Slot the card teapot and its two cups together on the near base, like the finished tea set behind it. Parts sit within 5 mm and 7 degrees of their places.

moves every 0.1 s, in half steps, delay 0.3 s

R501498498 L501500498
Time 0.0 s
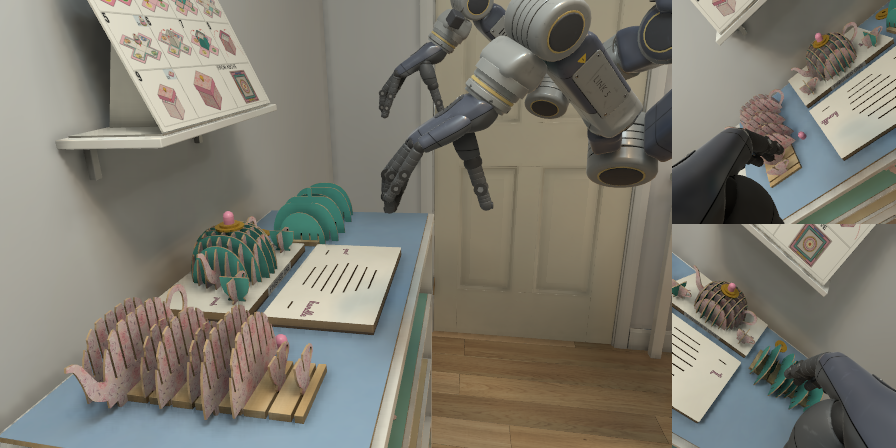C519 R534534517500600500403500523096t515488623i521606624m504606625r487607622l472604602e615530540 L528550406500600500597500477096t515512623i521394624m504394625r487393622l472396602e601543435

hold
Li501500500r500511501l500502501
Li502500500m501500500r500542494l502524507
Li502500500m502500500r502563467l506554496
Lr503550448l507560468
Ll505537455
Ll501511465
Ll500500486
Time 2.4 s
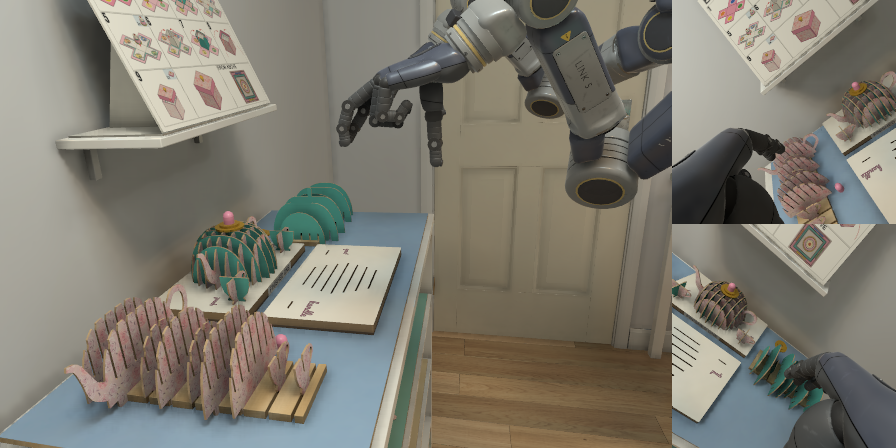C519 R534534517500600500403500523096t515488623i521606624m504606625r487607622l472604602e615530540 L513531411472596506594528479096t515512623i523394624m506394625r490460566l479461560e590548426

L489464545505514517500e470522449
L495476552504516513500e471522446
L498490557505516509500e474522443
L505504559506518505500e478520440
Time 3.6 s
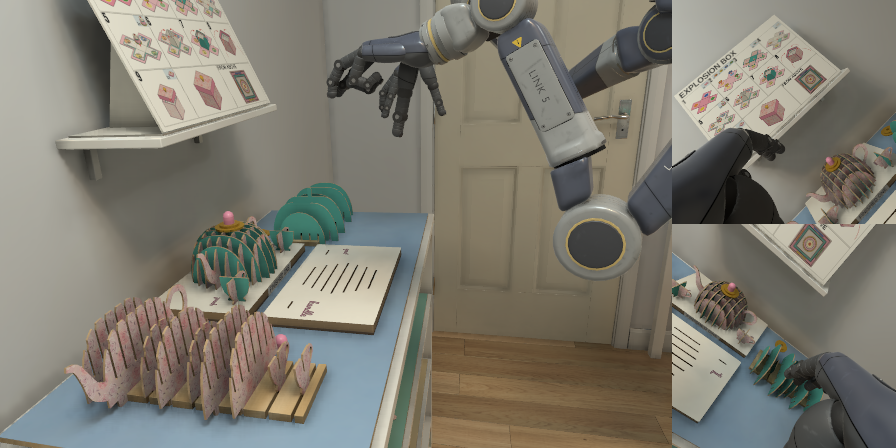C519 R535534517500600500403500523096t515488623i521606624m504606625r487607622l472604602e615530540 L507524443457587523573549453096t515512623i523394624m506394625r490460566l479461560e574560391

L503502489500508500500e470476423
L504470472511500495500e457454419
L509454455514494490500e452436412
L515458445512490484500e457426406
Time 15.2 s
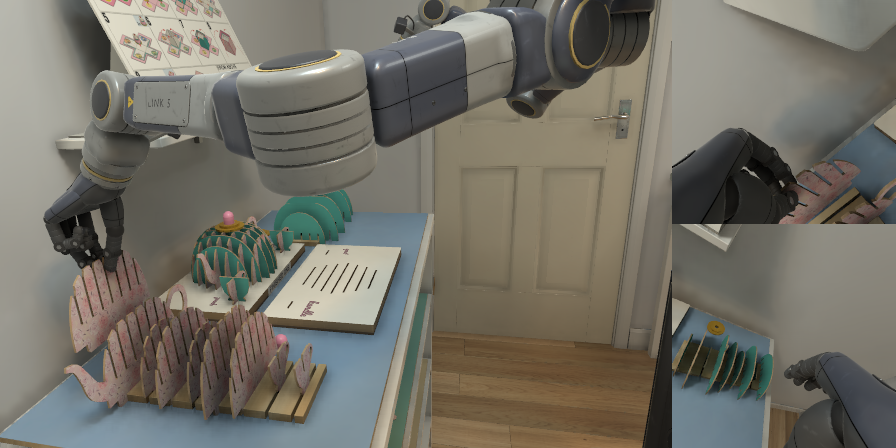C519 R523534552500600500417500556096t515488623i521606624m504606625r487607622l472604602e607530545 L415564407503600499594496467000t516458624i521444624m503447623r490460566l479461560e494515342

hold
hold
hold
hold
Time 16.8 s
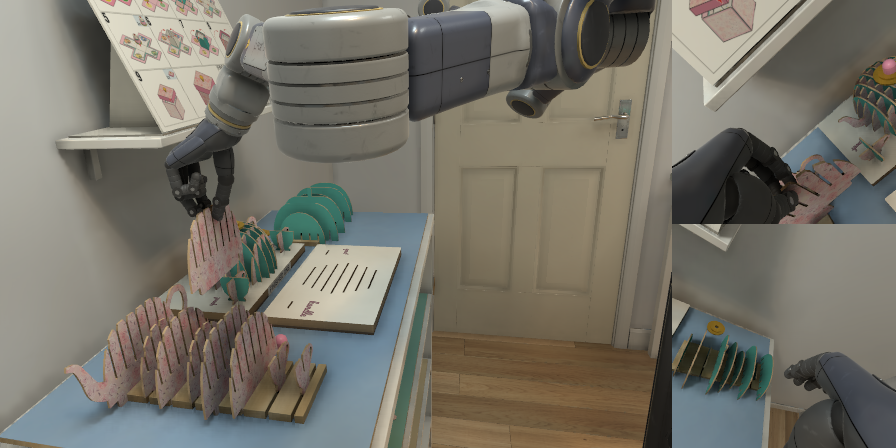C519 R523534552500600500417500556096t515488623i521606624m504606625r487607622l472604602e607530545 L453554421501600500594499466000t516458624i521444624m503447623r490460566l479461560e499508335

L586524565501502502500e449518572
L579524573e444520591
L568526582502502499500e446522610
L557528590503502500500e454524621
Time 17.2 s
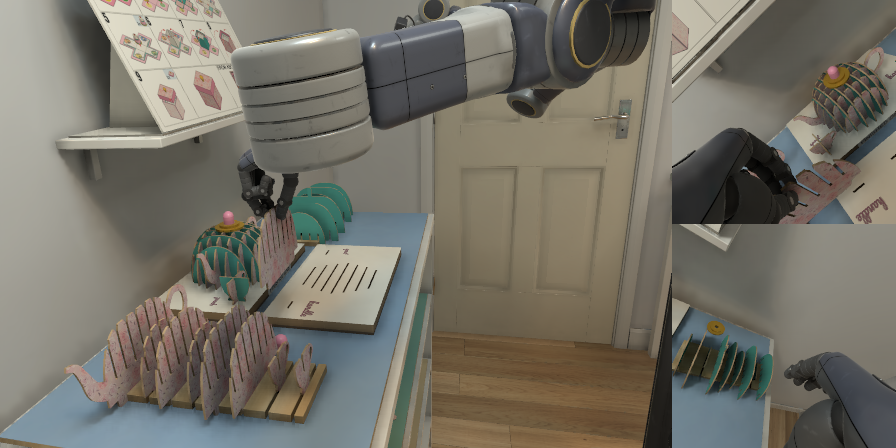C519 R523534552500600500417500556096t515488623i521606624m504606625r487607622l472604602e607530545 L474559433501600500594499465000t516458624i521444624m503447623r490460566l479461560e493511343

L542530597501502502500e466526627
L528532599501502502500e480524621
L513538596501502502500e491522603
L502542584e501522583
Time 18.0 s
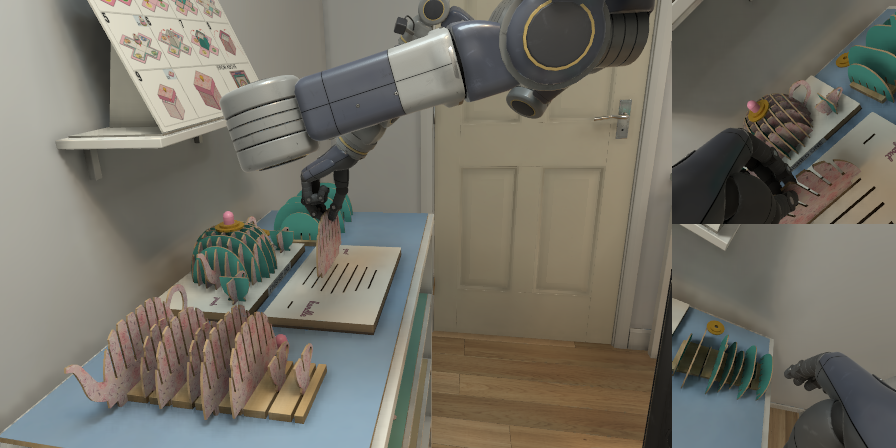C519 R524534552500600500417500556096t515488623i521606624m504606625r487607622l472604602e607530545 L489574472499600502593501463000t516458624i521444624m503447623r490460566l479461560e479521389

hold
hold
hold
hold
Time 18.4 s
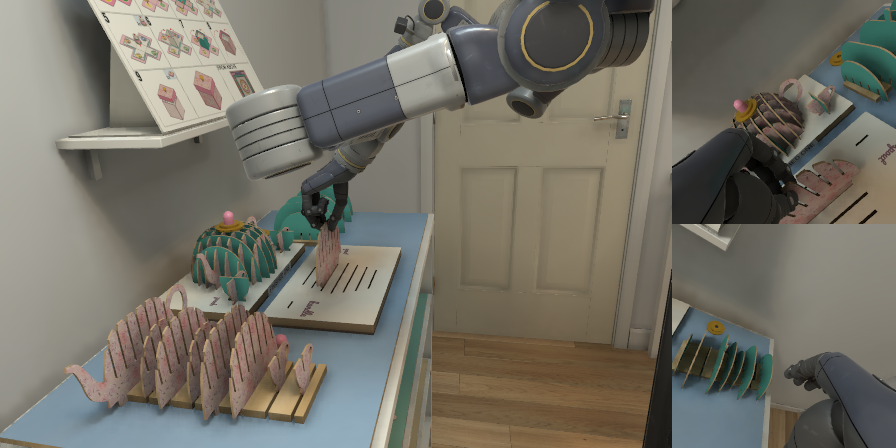C519 R524534552500600500417500556096t515488623i521606624m504606625r487607622l472604602e607530545 L489579474499600503593502462000t516458624i521444624m503447623r490460566l479461560e480524391

hold
L500498497
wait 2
L500500497498498501500
L499502496
L500502497
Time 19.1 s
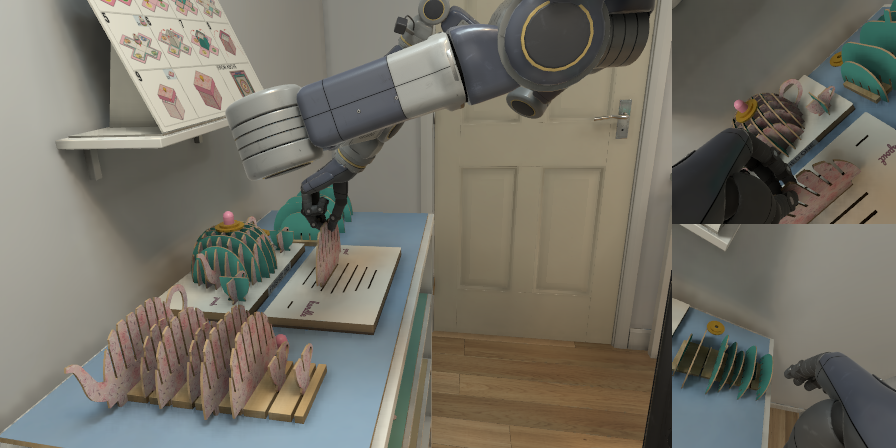C519 R524534552500600500417500556096t515488623i521606624m504606625r487607622l472604602e607530545 L489579474499600503593502462000t516458624i521444624m503447623r490460566l479461560e480524391

hold
hold
L502502499
L503506500
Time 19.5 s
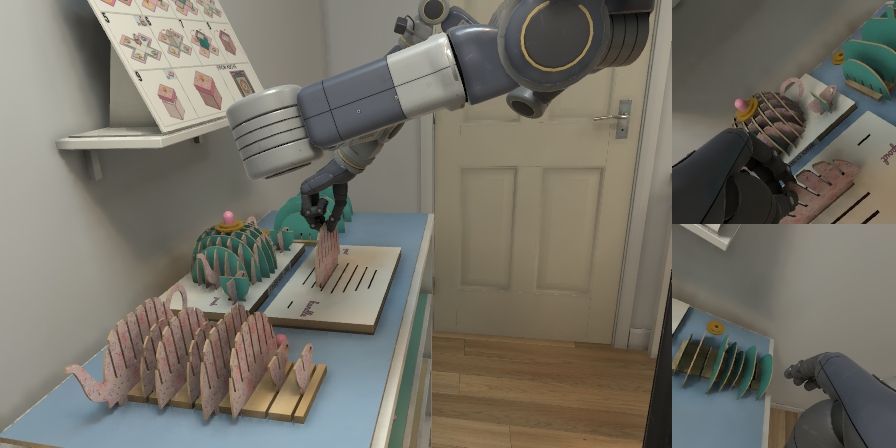C519 R524534552500600500417500556096t515488623i521606624m504606625r487607622l472604602e607530545 L488580474499600502593502463000t516458624i521444624m503447623r490460566l479461560e480524391

L502508499
L502508499
hold
hold
hold
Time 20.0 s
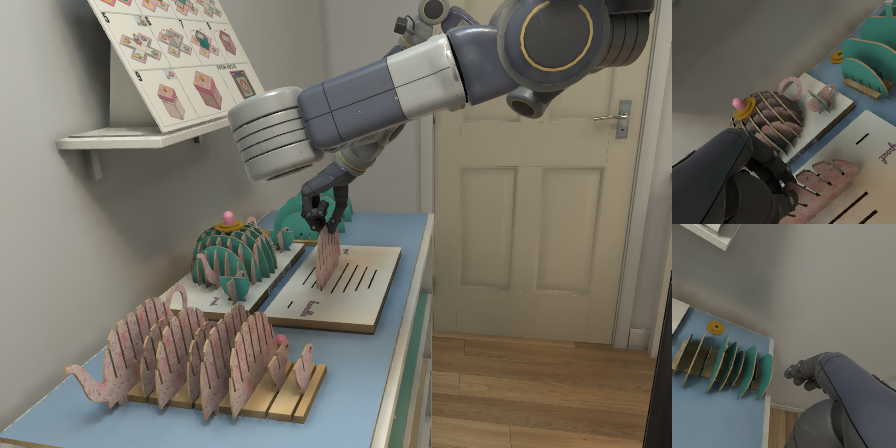C519 R524534552500600500417500556096t515488623i521606624m504606625r487607622l472604602e607530545 L488581474499600502593502463000t516458624i521444624m503447623r490460566l479461560e480524392

L500508497
L500516497
L502512496
hold
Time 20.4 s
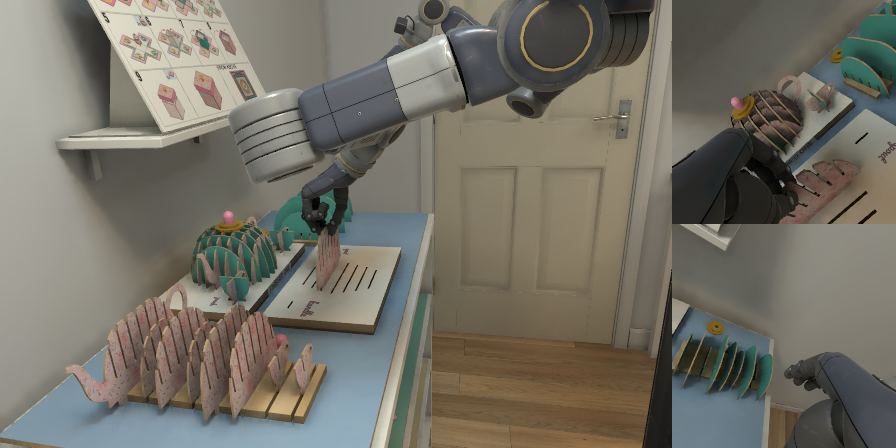C519 R524534552500600500417500556096t515488623i521606624m504606625r487607622l472604602e607530545 L488582474499600502593502463000t516458624i521444624m503447623r490460566l479461560e480525392

hold
hold
Lt498506500i500497500m500497500
Lt499505500i499497500
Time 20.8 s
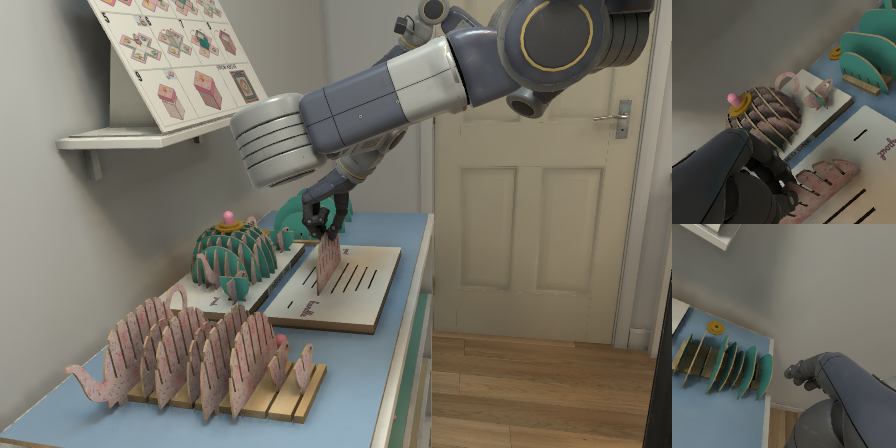C519 R524534552500600500417500556096t515488623i521606624m504606625r487607622l472604602e607530545 L489584474499600502593502463000t516458624i521444624m503447623r490460566l479461560e481526391

Lt499505500i499497500m500497500
Lt499505500i500497500m500497500
Lt499502500m500498501
Lt499500501i500499501
Li500502500m501501501
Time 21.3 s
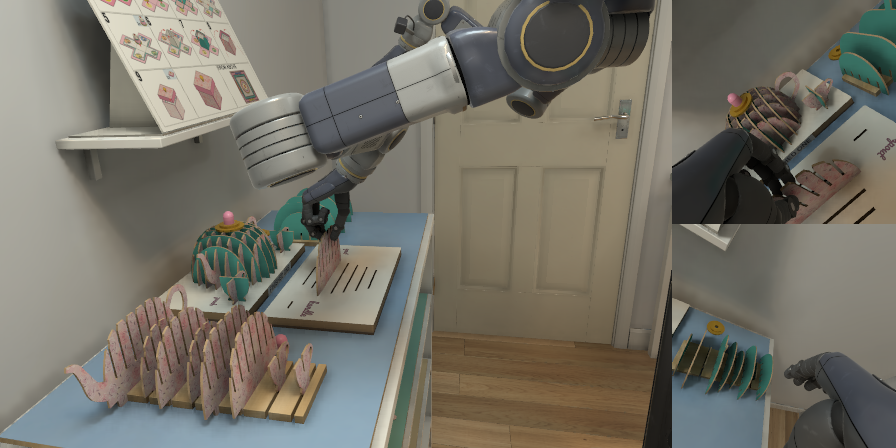C519 R524534552500600500417500556096t515488623i521606624m504606625r487607622l472604602e607530545 L489584474499600502593502463006t515464624i521441624m503443623r490460566l479461560e481526391

Li500502500m501501501
Li500501500m500500501
hold
hold
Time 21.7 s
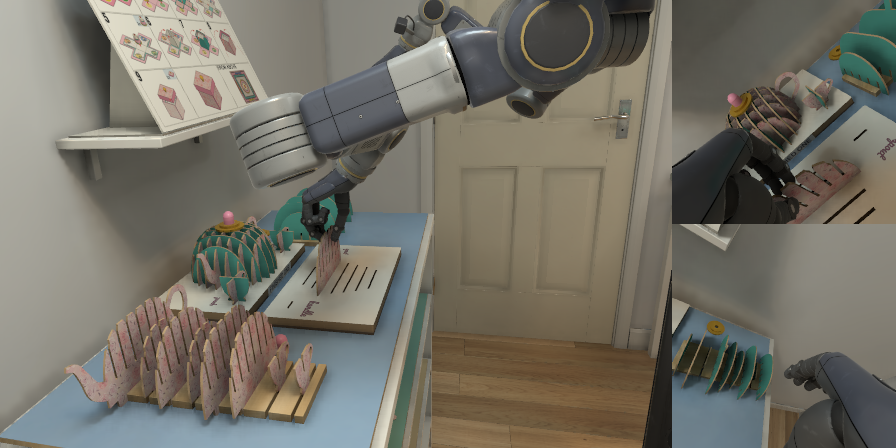C519 R524534552500600500417500556096t515488623i521606624m504606625r487607622l472604602e607530545 L489584474499600502593502463008t514465624i521441625m504442624r490460566l479461560e481526391

hold
hold
hold
L499476496t501503500i503498501m502497501
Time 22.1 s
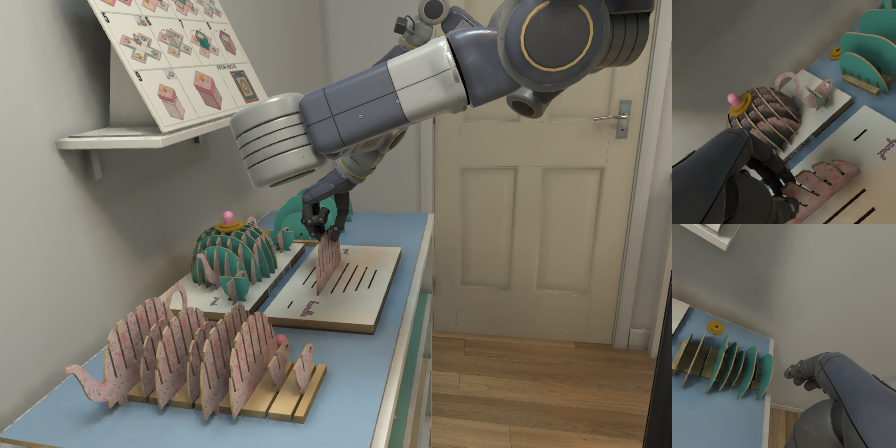C519 R524534552500600500417500556096t515488623i521606624m504606625r487607622l472604602e607530545 L489584474499600502593502463008t514464625i521441625m504442625r490460566l479461560e481526391

L493454490e491476489
L474448470t501502500i502499500m502498500e490468460
L451454447e494468429
L436472430500498497500e502478408
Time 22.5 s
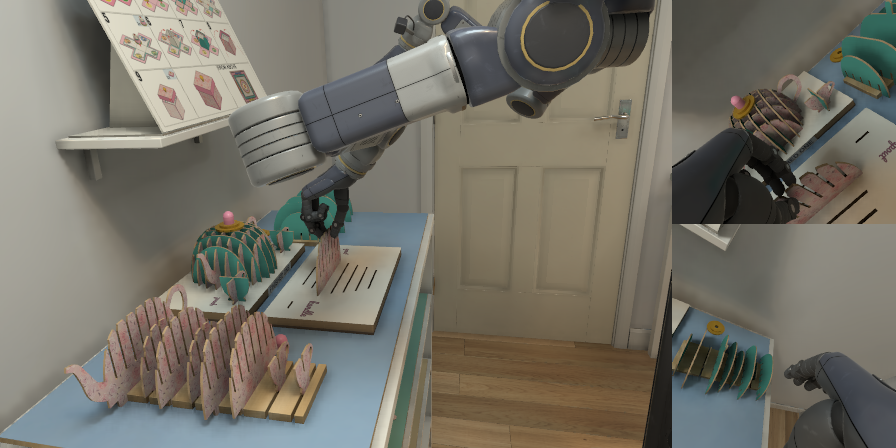C519 R524534552500600500417500556096t515488623i521606624m504606625r487607622l472604602e607530545 L488581474499600502593502463010t514466625i522440625m505441625r490460566l479461560e481526391

L429490421e512482400
L428500419499498498500e518484403
L426500421499498498500e526488412
L427500422499498498500e529486417
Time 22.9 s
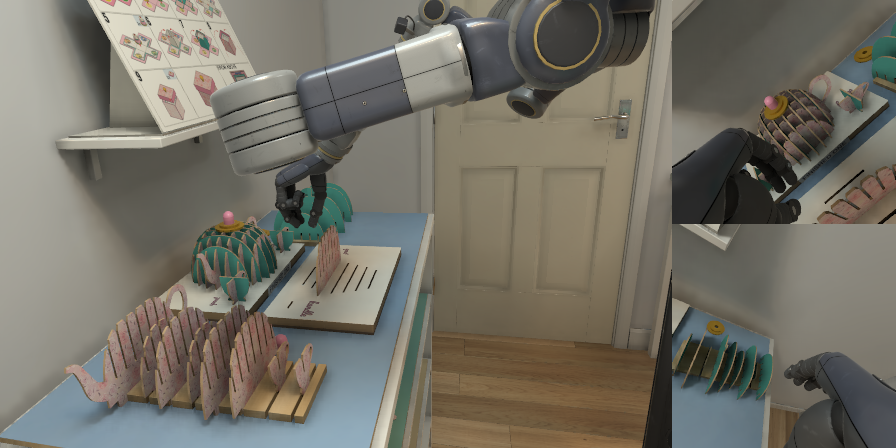C519 R524534552500600500417500556096t515488623i521606624m504606625r487607622l472604602e607530545 L477573462500600502593501464012t515467625i524440625m506440625r490460566l479461560e480519378

L427500422e531484426
L427500422499498498500e531486436
L429500421e531488446
L427500422499498498500e529486452
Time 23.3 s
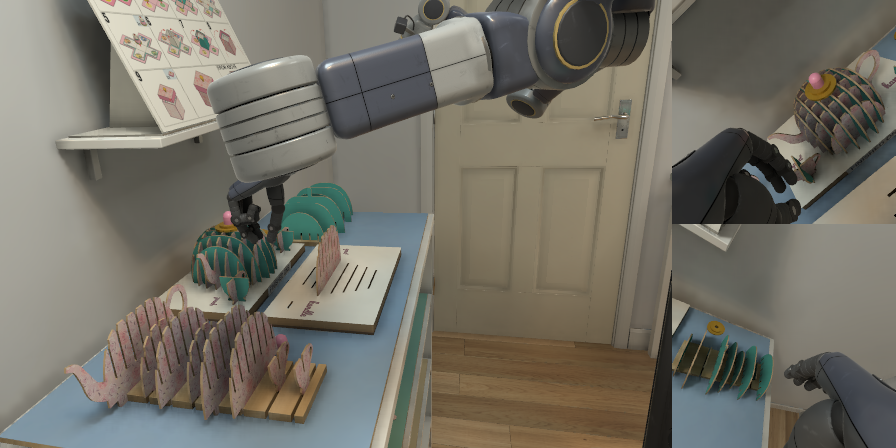C519 R523534552500600500417500556096t515488623i521606624m504606625r487607622l472604602e607530545 L460573445501600501594500465012t515467625i524440625m506440625r490460566l479461560e485516357

L427500422e526490462
L427498422499498498500e524490466
L429500421e519490475
L431500424e512494486
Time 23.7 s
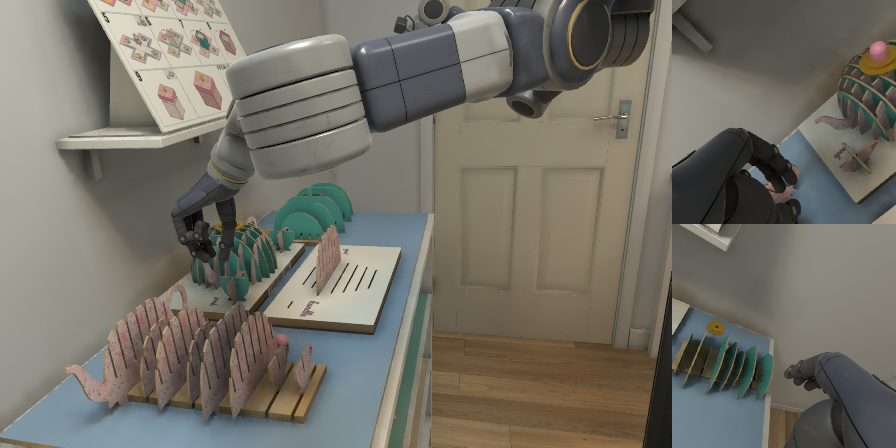C519 R523534552500600500417500556096t515488623i521606624m504606625r487607622l472604602e607530545 L444574427503600500594498466012t515467625i524440625m506440625r490460566l479461560e492513344

L436504430499498498500e508502491
L453514448e503506498
L474524470
L490516487
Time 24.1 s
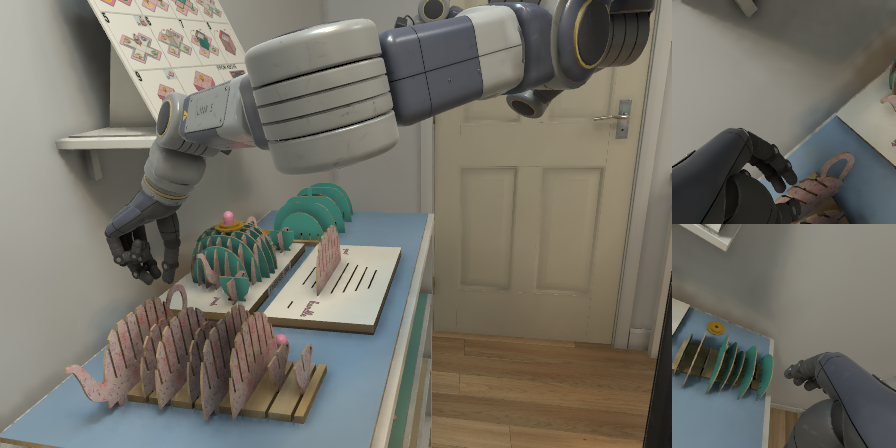C519 R523534552500600500417500556096t515488623i521606624m504606625r487607622l472604602e607530545 L428574411504600500594496467012t515467625i524440625m506440625r490460566l479461560e497511338

L500504497
hold
hold
hold
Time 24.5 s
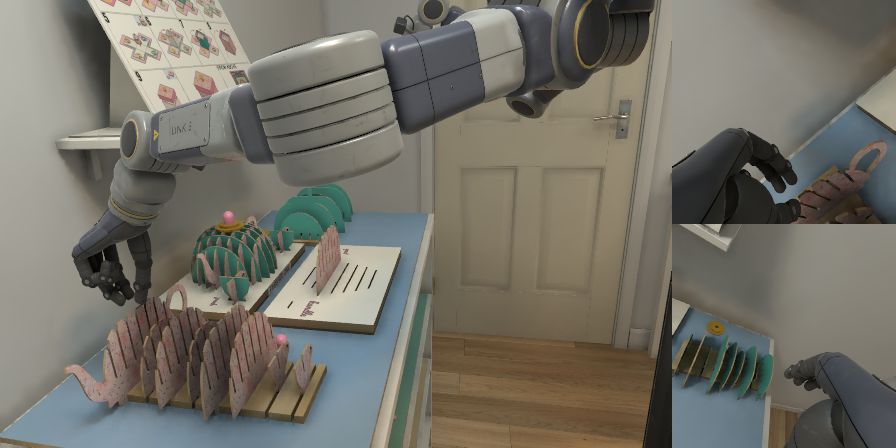C519 R523534552500600500417500556096t515488623i521606624m504606625r487607622l472604602e607530545 L423578405504600500594496467012t515467625i524440625m506440625r490460566l479461560e497512338

hold
hold
L504498502
hold
L503498500
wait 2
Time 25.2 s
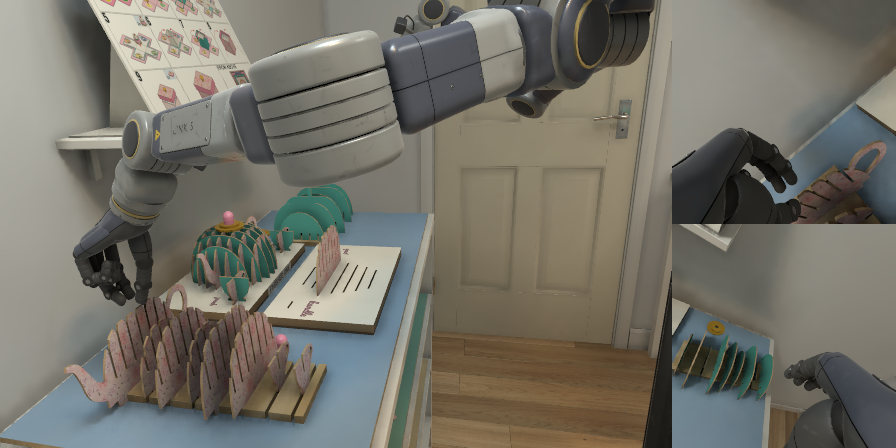C519 R523534552500600500417500556096t515488623i521606624m504606625r487607622l472604602e607530545 L423578405504600500594496467012t515467625i524440625m506440625r490460566l479461560e497513338

L503510500
L504522499
L504526499
L502522499
L503520500
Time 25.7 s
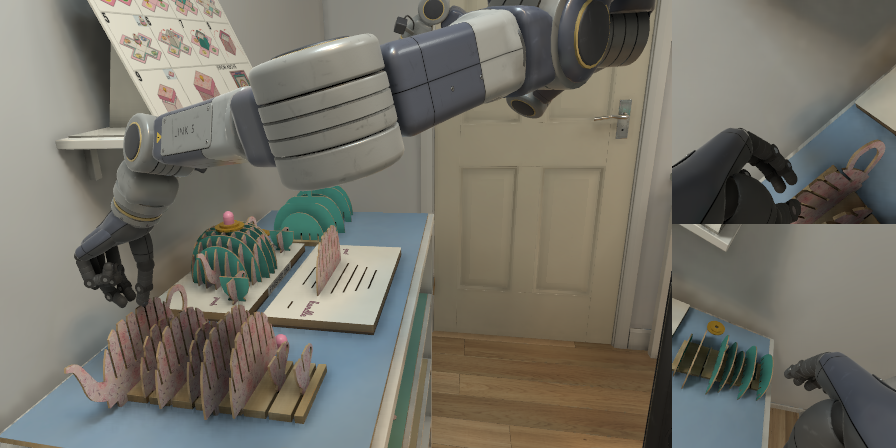C519 R523534552500600500417500556096t515488623i521606624m504606625r487607622l472604602e607530545 L423579405504600500594496467012t515467625i524440625m506440625r490460566l479461560e497513338

L504518499
L504510499
hold
L503498500
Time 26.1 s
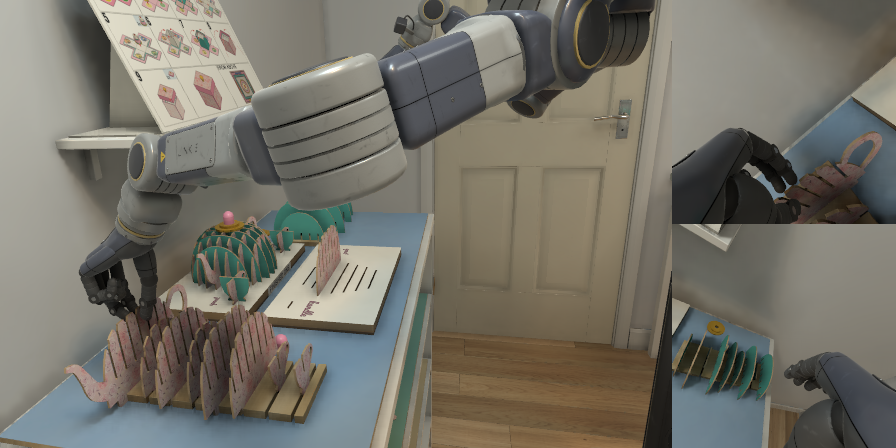C519 R523534552500600500417500556096t515488623i521606624m504606625r487607622l472604602e607530545 L423585405504600500594496467012t515467625i524440625m506440625r490460566l479461560e498516338

hold
Lt501493499i498503500m499503500
Lt501492499i498505499m499506497
Lt501492498i498505498m499506497
Lt501493499i499506498m499506497
Lt501492498i499506498m499505498
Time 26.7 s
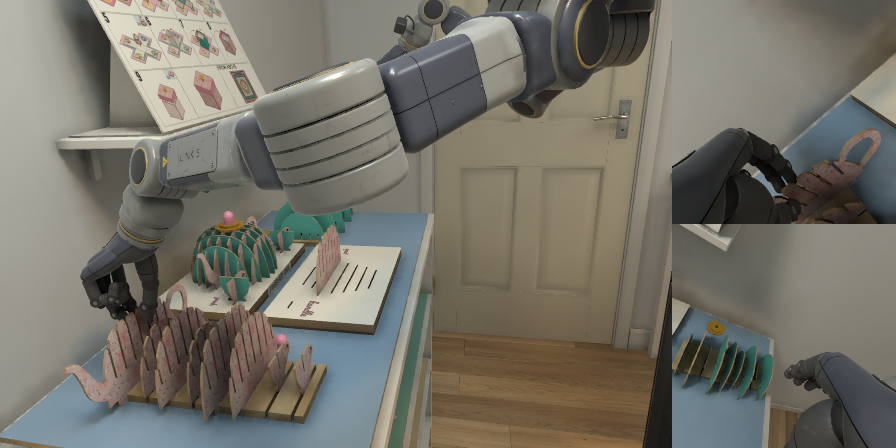C519 R523534552500600500417500556096t515488623i521606624m504606625r487607622l472604602e607530545 L423585405504600500594496467010t515465624i523440625m506440625r490460566l479461560e498517338

Lt501491498m499505498
Lt501488496i499506498m500506497
Lt502486495
Lt502485495i500506498
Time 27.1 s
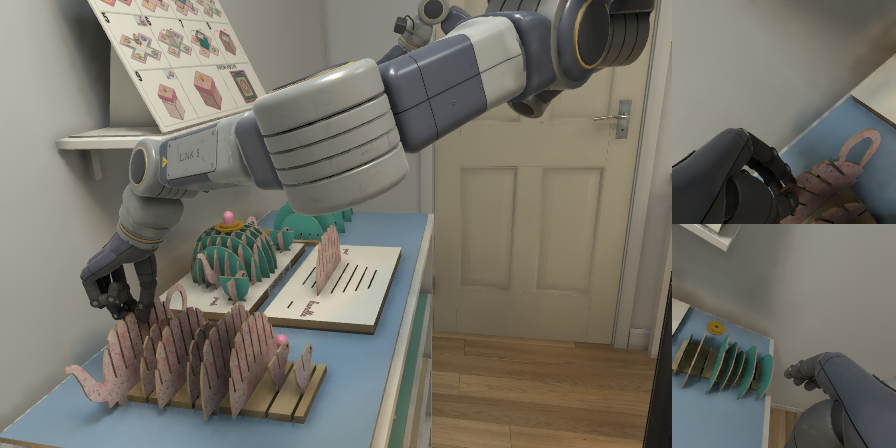C519 R523534552500600500417500556096t515488623i521606624m504606625r487607622l472604602e607530545 L423585405504600500594496467000t516460624i521445624m504446622r490460566l479461560e498517338

Lt502485494
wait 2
L500482500
L500462500e494474499
L502438499
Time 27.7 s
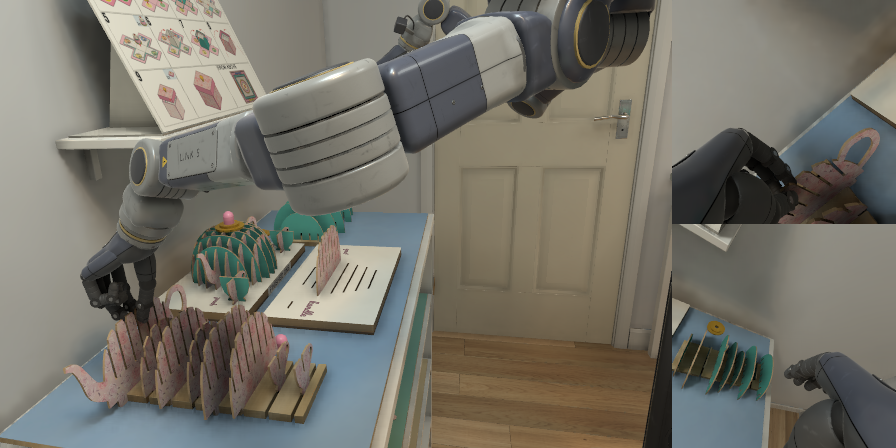C519 R523534552500600500417500556096t515488623i521606624m504606625r487607622l472604602e607530545 L423585405504600500594496467000t516458624i521444624m504446623r490460566l479461560e498517338

L504422499
L503412500
L502412499e498452497
L502430499e497456500
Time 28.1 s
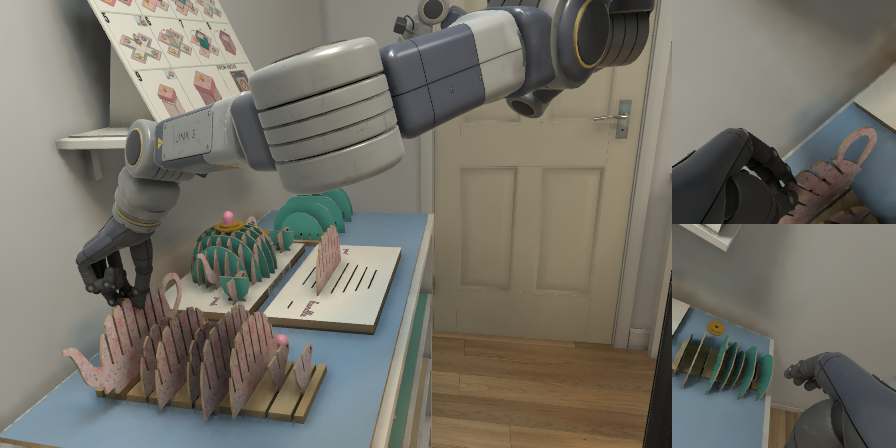C519 R523534552500600500417500556096t515488623i521606624m504606625r487607622l472604602e607530545 L423578405504600500594496467000t516458624i521444625m504446623r490460566l479461560e497513337

L503450500
L503472500
hold
hold
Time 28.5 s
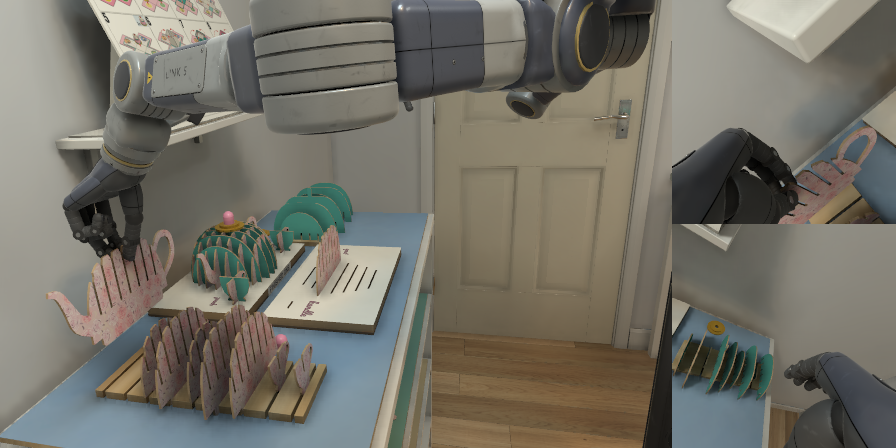C519 R523534552500600500417500556096t515488623i521606624m504606625r487607622l472604602e607530545 L423561405504600500594496467000t516458624i521444625m504446623r490460566l479461560e498503336

hold
hold
L518490504500510500500
L540484510500522500500
L565486516500536500500
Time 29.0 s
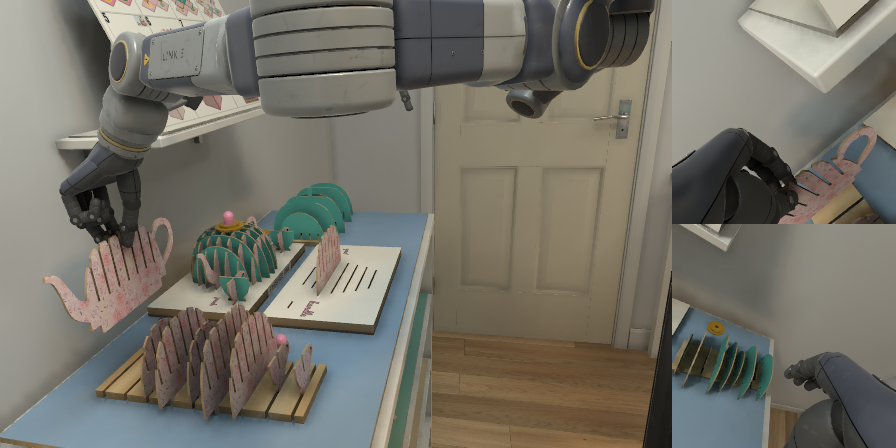C519 R523534552500600500417500556096t515488623i521606624m504606625r487607622l472604602e607530545 L423557405504600500594496467000t516458624i521444625m504446623r490460566l479461560e498502336

L583492522500548500500
L589496527501554502500e527512476
L589496530501556502500
L589496530502558499500
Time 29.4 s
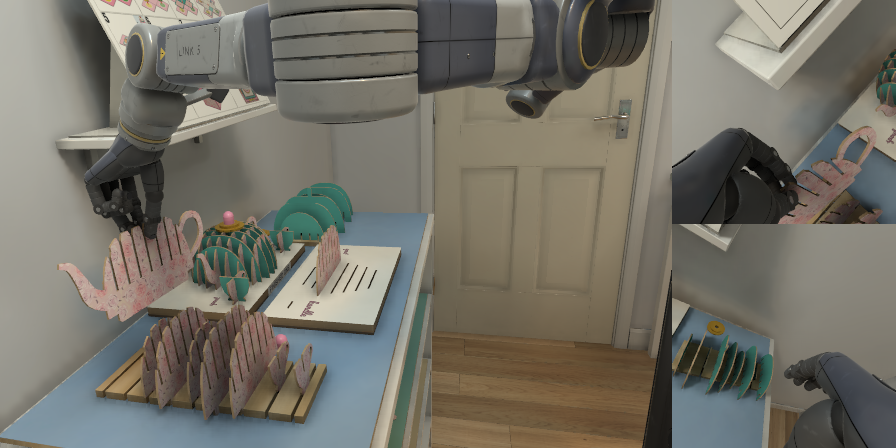C519 R523534552500600500417500556096t515488623i521606624m504606625r487607622l472604602e607530545 L433555408504600498586496449000t516458624i521444625m504446623r490460566l479461560e501502333

L584496531500558497500
L578496533502558499500e500520503
L574498534502558499500e492518509
L568496533500556500500e484516515
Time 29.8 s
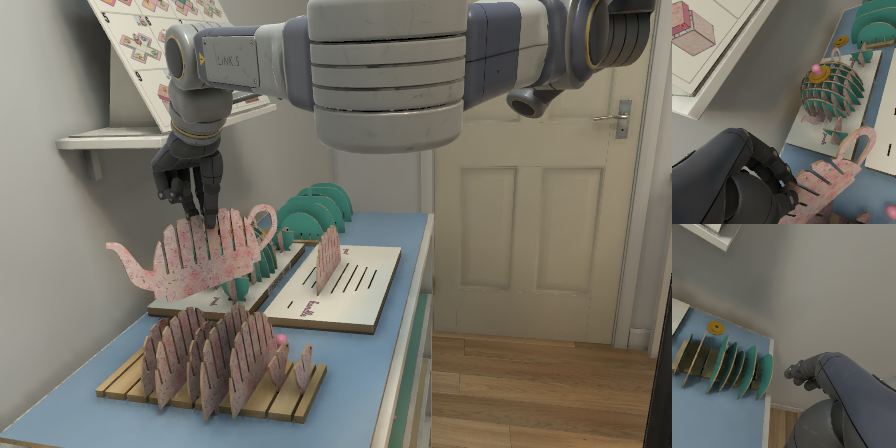C519 R523534552500600500417500556096t515488623i521606624m504606625r487607622l472604602e607530545 L452554414503600498556497418000t516458624i521444625m504446623r490460566l479461560e507506328

L567496534500556500500e477514520
L562496535502556499500e471512528
L558496536500558497500e464510532
L554496537500558497500e459512542
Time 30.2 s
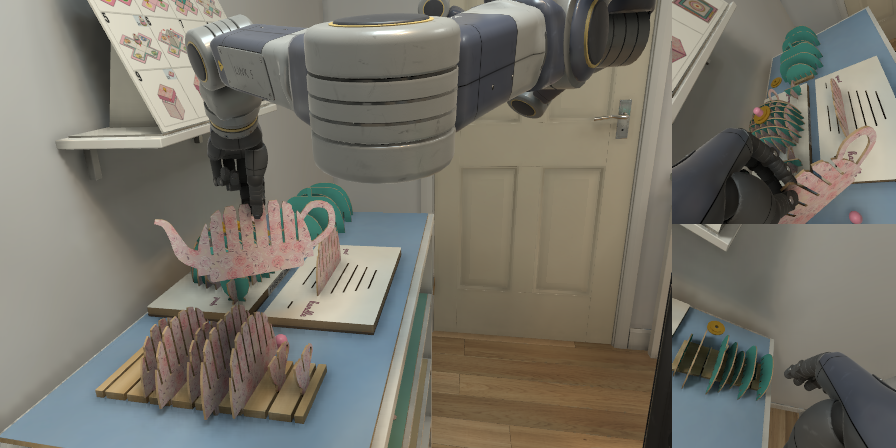C519 R523534552500600500417500556096t515488623i521606624m504606625r487607622l472604602e607530545 L468554422501600497517497401000t516458624i521444625m504446623r490460566l479461560e506510329

L549498538502556499500e459510545
L545498539502556499500e455504553
L542496541500556500500e452502559
L537496542500556500500e453500567
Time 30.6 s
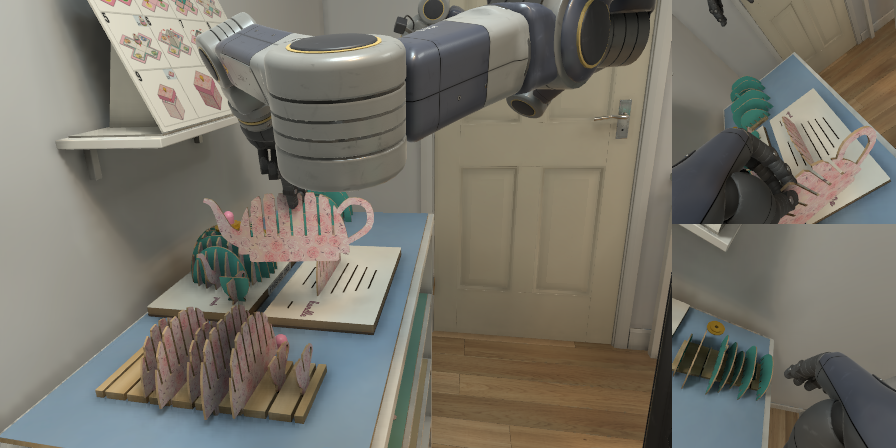C519 R523534552500600500417500556096t515488623i521606624m504606625r487607622l472604602e607530545 L480553430501600497473497404000t516458624i521444625m504446623r490460566l479461560e499512336

L535496542502556499500e455498573
L530496542500556497500
L524496545500556497500
L520496545502556499500
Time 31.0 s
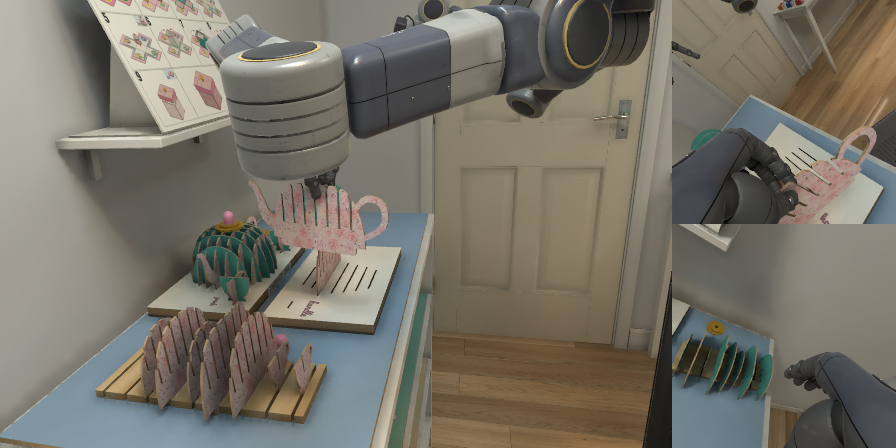C519 R523534552500600500417500556096t515488623i521606624m504606625r487607622l472604602e607530545 L488553439500600497435498424000t516458624i521444625m504446623r490460566l479461560e489513348

L517498545500556500500e471486593
L514500545500556500500
L510502545500556500500
L504508548500556500500
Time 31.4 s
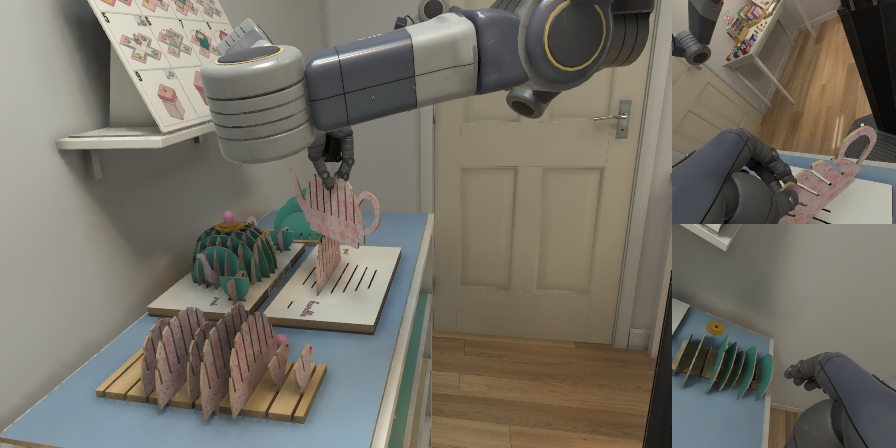C519 R523534552500600500417500556096t515488623i521606624m504606625r487607622l472604602e607530545 L493552449501600498409500458000t516458624i521444625m504446623r490460566l479461560e481513366

L501516550500556500500e500490608
L498530550499556498500e508480605
L494544548500554500500e515484602
L494560535502540499500e517502578
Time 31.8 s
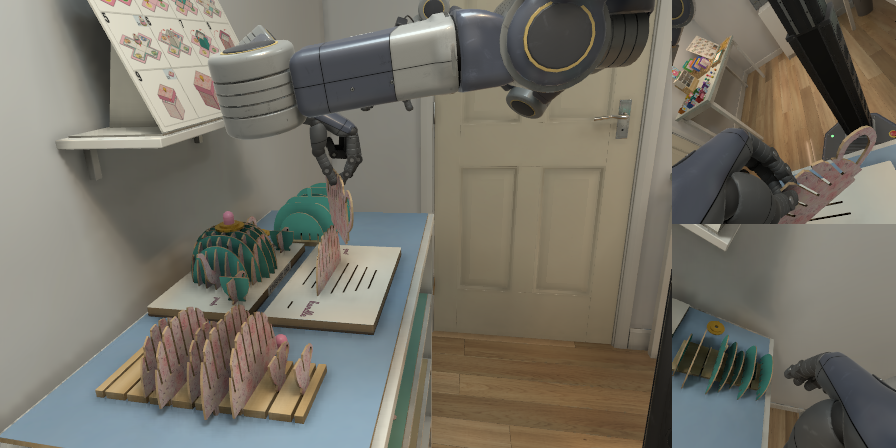C519 R524534552500600500417500556096t515488623i521606624m504606625r487607622l472604602e607530545 L494554460500600497400500500000t516458624i521444625m504446623r490460566l479461560e477511388

L495572519502526499500
L498568507501512502500
L500556500
L499546496
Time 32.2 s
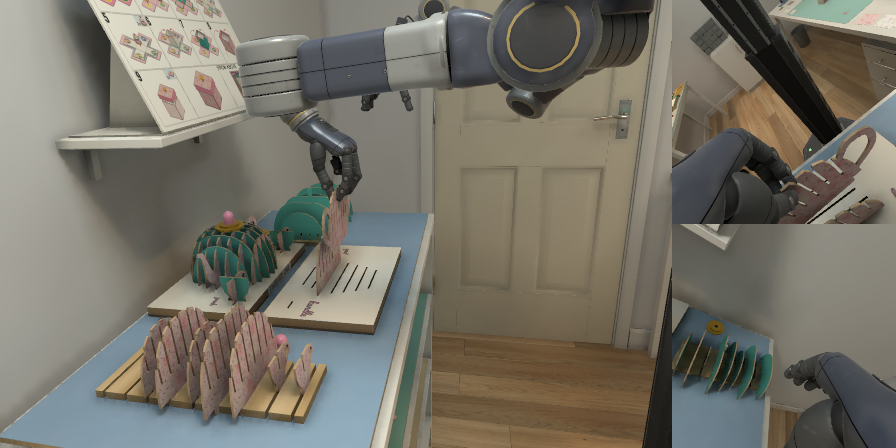C519 R524534552500600500417500556096t515488623i521606624m504606625r487607622l472604602e607530545 L493565470500600497406502534000t516458624i521444625m504446622r490460566l479461560e480509408

L502538496
L503522498
hold
L500500497
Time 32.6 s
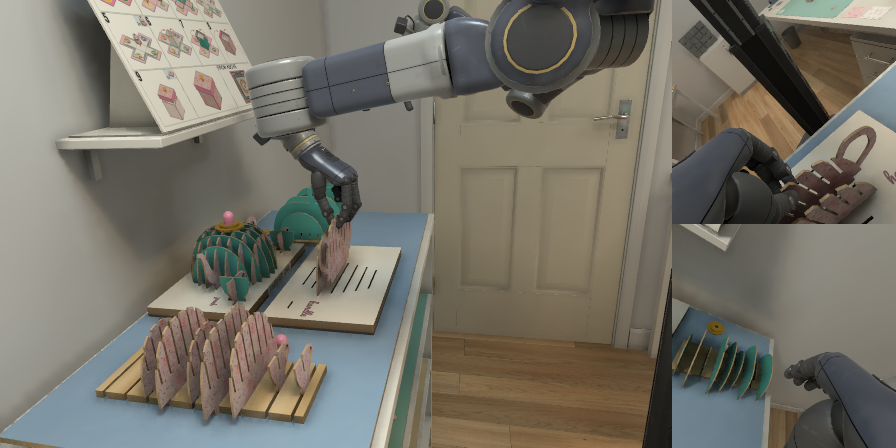C519 R524534552500600500417500556096t515488623i521606624m504606625r487607622l472604602e607530545 L492577470500600497407501537000t516458624i521444625m504446622r490460566l479461560e482515412

hold
hold
hold
hold
L501498494
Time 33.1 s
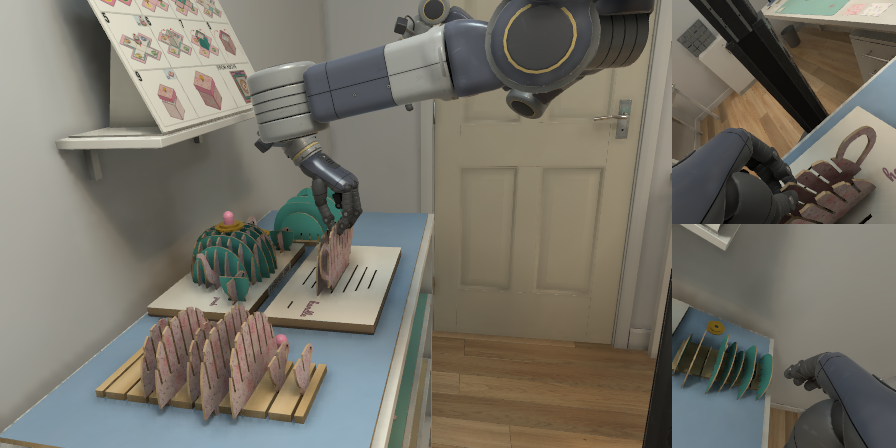C519 R524534552500600500417500556096t515488623i521606624m504606625r487607622l472604602e607530545 L492580470499600497407501537000t516458624i521444625m504446622r490460566l479461560e482517412

hold
hold
hold
L500498497502502499500
L500498497504502499500
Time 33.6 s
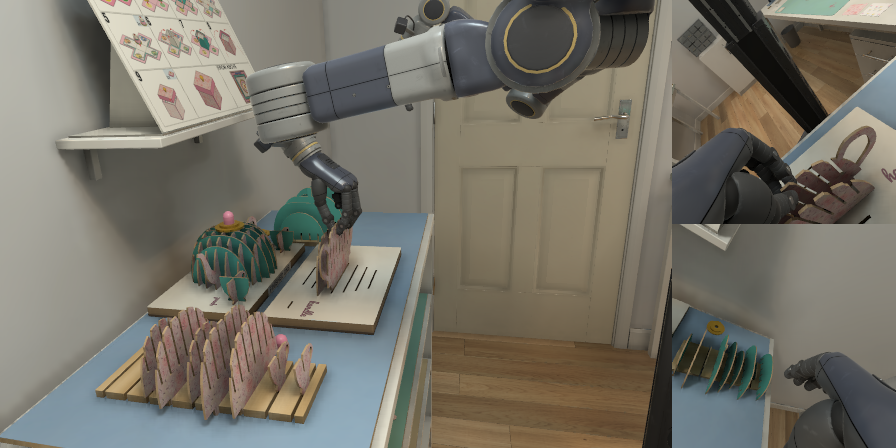C519 R524534552500600500417500556096t515488623i521606624m504606625r487607622l472604602e607530545 L492579470499600497407501537000t516458624i521444625m504446622r490460566l479461560e482517412

hold
hold
L500502497
L500506497e502498509
L502508499e502496506
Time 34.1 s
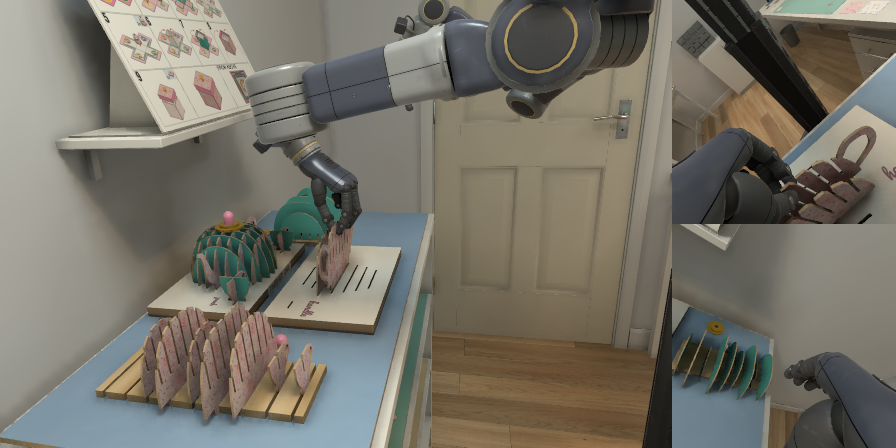C519 R524534552500600500417500556096t515488623i521606624m504606625r487607622l472604602e607530545 L492579470500600499408500538000t516458624i521444625m504446622r490460566l479461560e482517411

L502508499
hold
hold
hold
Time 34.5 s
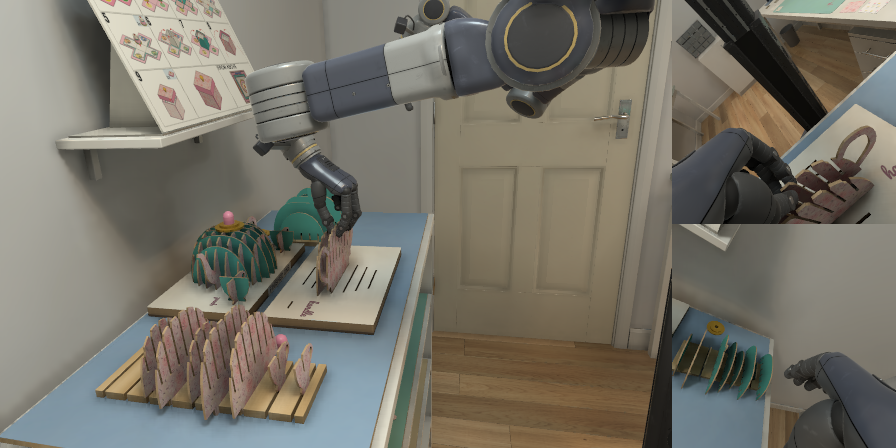C519 R524534552500600500417500556096t515488623i521606624m504606625r487607622l472604602e607530545 L492581470500600499408500538000t516458624i521444625m504446622r490460566l479461560e482517411

L502498496
L501498494
L499506496
L500512497
L503510498
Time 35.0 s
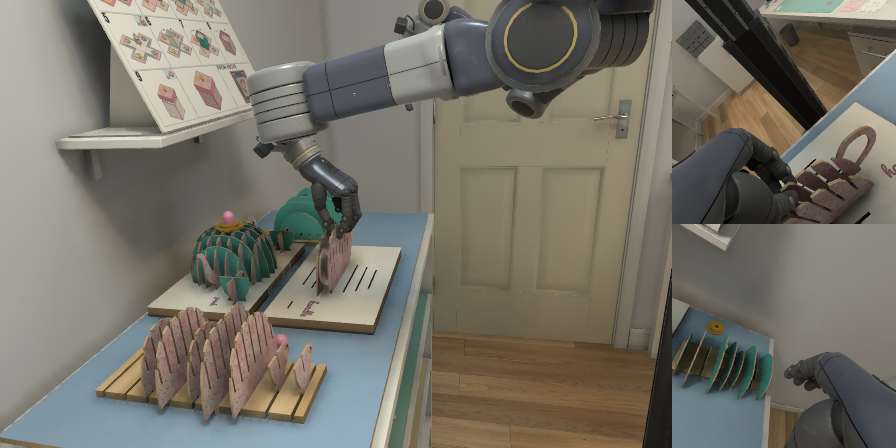C519 R524534552500600500417500556096t515488623i521606624m504606625r487607622l472604602e607530545 L492581470500600499408500538000t516458624i521444625m504446622r490460566l479461560e482517411

hold
hold
L500498497
Lt499503501i500497500m500497500
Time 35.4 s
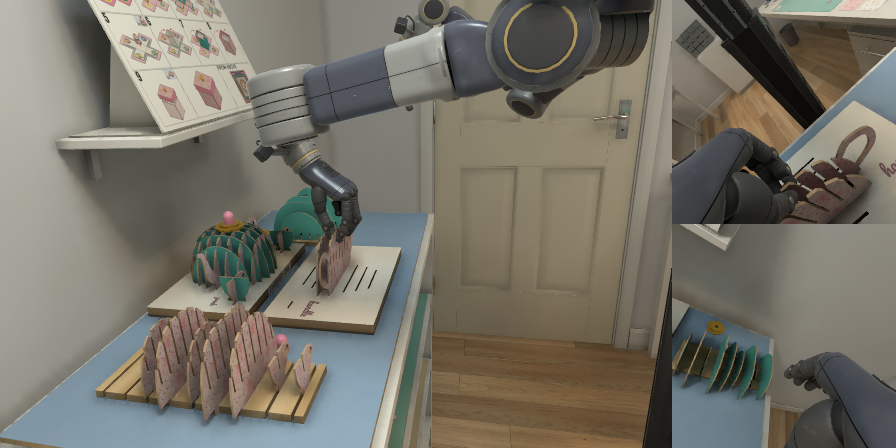C519 R524534552500600500417500556096t515488623i521606624m504606625r487607622l472604602e607530545 L492583470500600499408500538000t516458624i521444625m504446622r490460566l479461560e482518411

Lt498505501
Lt498506502i499497500m500497500
Lt499503501i500497500m500497500
Lt500499499i500499500m500498501
Lt500497499m500500501
